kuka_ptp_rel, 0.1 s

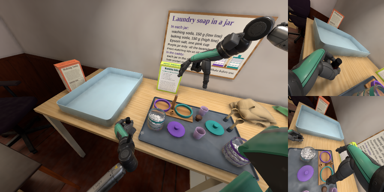R joints 80 106 -52 122 103 -68 5, 397 -388 294, 0 1 -100, 97 26 0, 96, tips 15 -12 123, 23 105 125, 6 106 125, -10 40 66, -21 39 59. L joints 27 11 -70 101 -44 -68 150, 473 -123 38, 63 -68 -39, -73 -68 1, 0, tips 16 -35 122, 17 -56 123, 6 -45 67, -10 -40 61, -21 -39 56. Torso joints 242. Base. Head -24 33. Camera 137 -37 504, 69 -34 -64, -40 -91 5

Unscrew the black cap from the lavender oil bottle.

L: SET_little({little_x -0.3, little_y 0.0, little_z -1.0})
